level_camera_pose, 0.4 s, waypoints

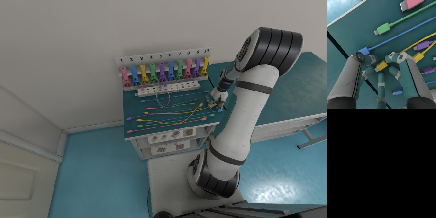R 342 742 545, 0 100 0, -36 0 93, 40, tips 0 -28 147, 27 -9 147, 17 22 146, -16 23 147, -26 -9 147. Base. Head -10 56. Camera 757, 0 83 56, 100 0 0
R585685386500600500464500593040t500500500i500500500m500500500r500500500l500500500 B500500500 E500500

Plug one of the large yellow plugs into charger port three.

R585686386500600500464500593024t500509500i493503500m495494500r505494500l501501500 B500499500
